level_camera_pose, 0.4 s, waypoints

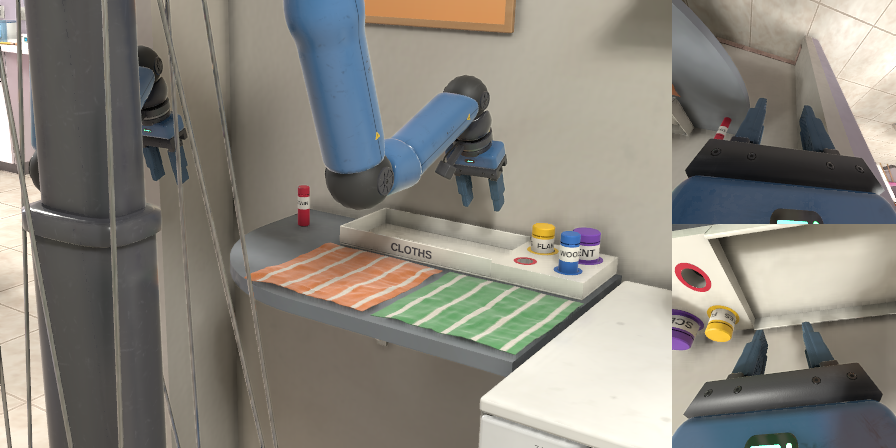R 273 453 1643, 24 90 37, -85 1 52, 50. L -314 434 1733, 15 95 27, -87 0 50, 48. Base. Camera 569, 0 29 96, 100 -1 0
R568613661524590537415501552050 L421608683515595527413500550048 B500500500

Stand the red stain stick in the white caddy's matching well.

R536613678519590540410500543050 L422608683
